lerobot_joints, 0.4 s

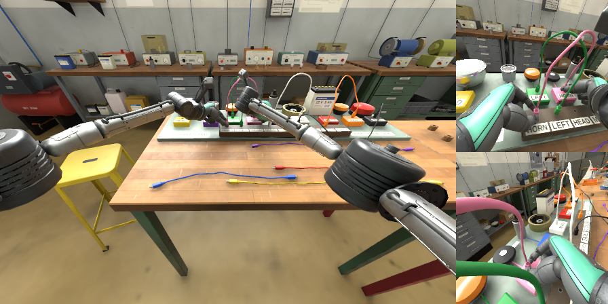R joints 91 8 -71 48 17 -76 132, 806 -119 922, 68 18 -71, 26 -96 1, 0, tips 15 36 124, 17 56 126, 7 45 63, -10 43 56, -22 42 51. L joints 99 28 -89 69 77 -33 69, 734 10 920, 11 -68 -72, -99 -14 -2, 0, tips 14 -37 124, 18 -57 126, 7 -45 63, -11 -43 56, -22 -42 52. Torso joints 169. Base. Head 0 27. Camera 185 0 1222, 77 0 -64, 0 -100 0
{"right_j1.pos": 91.3, "right_j2.pos": 7.6, "right_j3.pos": -71.0, "right_j4.pos": 47.7, "right_j5.pos": 17.2, "right_j6.pos": -76.0, "right_j7.pos": 131.9, "right_grip.pos": 0, "right_thumb_x.pos": 14.7, "right_thumb_y.pos": 35.8, "right_thumb_z.pos": 124.4, "right_index_x.pos": 17.0, "right_index_y.pos": 55.6, "right_index_z.pos": 126.2, "right_middle_x.pos": 6.6, "right_middle_y.pos": 45.1, "right_middle_z.pos": 62.9, "right_ring_x.pos": -9.8, "right_ring_y.pos": 43.3, "right_ring_z.pos": 56.4, "right_little_x.pos": -22.1, "right_little_y.pos": 41.6, "right_little_z.pos": 51.2, "left_j1.pos": 98.5, "left_j2.pos": 27.8, "left_j3.pos": -88.7, "left_j4.pos": 68.6, "left_j5.pos": 76.7, "left_j6.pos": -33.3, "left_j7.pos": 69.2, "left_grip.pos": 0, "left_thumb_x.pos": 13.9, "left_thumb_y.pos": -37.3, "left_thumb_z.pos": 124.3, "left_index_x.pos": 17.6, "left_index_y.pos": -57.0, "left_index_z.pos": 125.8, "left_middle_x.pos": 6.6, "left_middle_y.pos": -45.3, "left_middle_z.pos": 62.9, "left_ring_x.pos": -10.6, "left_ring_y.pos": -43.3, "left_ring_z.pos": 56.4, "left_little_x.pos": -22.2, "left_little_y.pos": -42.1, "left_little_z.pos": 51.5, "t1.pos": 169.4, "forward.pos": 0.0, "left.pos": 0.0, "turn_left.pos": 0.0, "pan.pos": 0.1, "tilt.pos": 27.0}

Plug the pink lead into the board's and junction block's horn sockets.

{"right_j1.pos": 91.1, "right_j2.pos": 6.5, "right_j3.pos": -71.4, "right_j4.pos": 44.9, "right_j5.pos": 17.3, "right_j6.pos": -74.4, "right_j7.pos": 131.8, "right_grip.pos": 0, "right_thumb_x.pos": 17.7, "right_thumb_y.pos": 61.9, "right_thumb_z.pos": 113.6, "right_index_x.pos": 20.9, "right_index_y.pos": 28.9, "right_index_z.pos": 113.3, "right_middle_x.pos": 6.6, "right_middle_y.pos": 44.6, "right_middle_z.pos": 63.0, "right_ring_x.pos": -9.9, "right_ring_y.pos": 43.6, "right_ring_z.pos": 56.4, "right_little_x.pos": -21.8, "right_little_y.pos": 41.6, "right_little_z.pos": 51.1, "left_j1.pos": 97.9, "left_j2.pos": 26.7, "left_j3.pos": -88.7, "left_j4.pos": 66.7, "left_j5.pos": 77.2, "left_j6.pos": -33.0, "left_j7.pos": 67.9, "left_grip.pos": 0, "left_thumb_x.pos": 16.4, "left_thumb_y.pos": -63.4, "left_thumb_z.pos": 113.4, "left_index_x.pos": 20.4, "left_index_y.pos": -31.6, "left_index_z.pos": 113.7, "left_middle_x.pos": 6.6, "left_middle_y.pos": -44.8, "left_middle_z.pos": 63.0, "left_ring_x.pos": -10.7, "left_ring_y.pos": -43.6, "left_ring_z.pos": 56.3, "left_little_x.pos": -21.9, "left_little_y.pos": -42.1, "left_little_z.pos": 51.5, "t1.pos": 168.1, "forward.pos": 0.1, "left.pos": 0.0, "turn_left.pos": 0.0, "pan.pos": 0.0, "tilt.pos": 27.0}
